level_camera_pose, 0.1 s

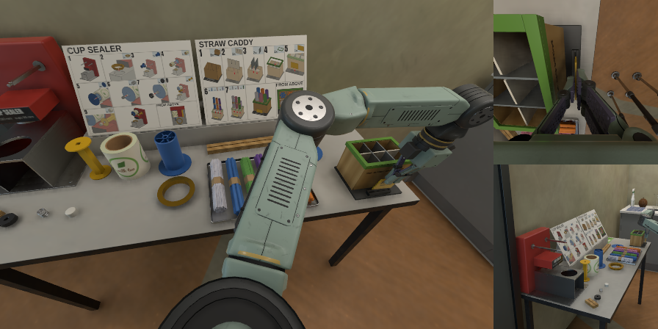R 441 455 388, -8 99 6, 16 7 -98, 2. Base. Camera 550, 0 72 70, 100 0 0
R610614347492599506516507402002 B500500500

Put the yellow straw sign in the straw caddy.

R611615348492600506516507402000
